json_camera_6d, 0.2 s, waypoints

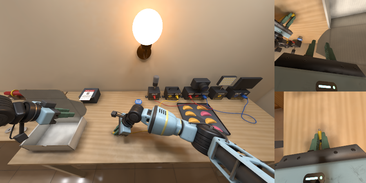R -128 243 551, -59 65 47, -13 -66 74, 11. L -330 103 440, 30 24 92, -88 -31 37, 32. Base. Head 0 41. Camera 1383, 0 -75 -66
{"right": {"position": [-0.128, 0.243, 0.551], "rotation": [-0.796, -0.374, -0.476, -0.135, -0.657, 0.742], "gripper": 0.011}, "left": {"position": [-0.330, 0.103, 0.440], "rotation": [-0.375, 0.920, -0.116, -0.876, -0.311, 0.368], "gripper": 0.032}, "base": [0.000, 0.000, 0.000], "head": [-0.002, 0.720]}

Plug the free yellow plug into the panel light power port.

{"right": {"position": [-0.128, 0.241, 0.549], "rotation": [-0.796, -0.374, -0.476, -0.135, -0.657, 0.742], "gripper": 0.000}, "left": {"position": [-0.330, 0.103, 0.441], "rotation": [-0.375, 0.920, -0.116, -0.876, -0.311, 0.368], "gripper": 0.032}, "base": [0.000, 0.000, 0.000], "head": [-0.002, 0.720]}
